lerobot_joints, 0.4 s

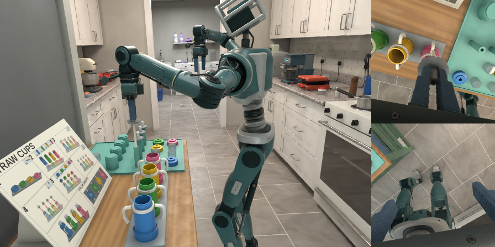R joints 127 46 -92 121 -55 98 -103, 316 -156 371, 0 0 -100, 0 -100 0, 110. L joints 127 97 -104 99 -90 112 31, 317 548 280, 1 -1 -100, 48 -88 1, 11. Torso joints 472. Base. Camera -205 1281 522, 38 -87 -30, -92 -39 -3
{"right_j1.pos": 127.3, "right_j2.pos": 46.5, "right_j3.pos": -91.7, "right_j4.pos": 120.7, "right_j5.pos": -54.6, "right_j6.pos": 98.2, "right_j7.pos": -103.5, "right_grip.pos": 100, "left_j1.pos": 126.7, "left_j2.pos": 97.1, "left_j3.pos": -104.0, "left_j4.pos": 98.7, "left_j5.pos": -90.5, "left_j6.pos": 112.3, "left_j7.pos": 30.8, "left_grip.pos": 10, "t1.pos": 472.0, "forward.pos": 0.0, "left.pos": 0.0, "turn_left.pos": 0.0}

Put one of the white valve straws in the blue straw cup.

{"right_j1.pos": 127.3, "right_j2.pos": 46.5, "right_j3.pos": -91.8, "right_j4.pos": 120.8, "right_j5.pos": -54.6, "right_j6.pos": 98.1, "right_j7.pos": -103.4, "right_grip.pos": 100, "left_j1.pos": 119.1, "left_j2.pos": 104.1, "left_j3.pos": -92.1, "left_j4.pos": 89.1, "left_j5.pos": -97.8, "left_j6.pos": 115.7, "left_j7.pos": 12.0, "left_grip.pos": 0, "t1.pos": 472.3, "forward.pos": 0.0, "left.pos": 0.0, "turn_left.pos": 0.0}
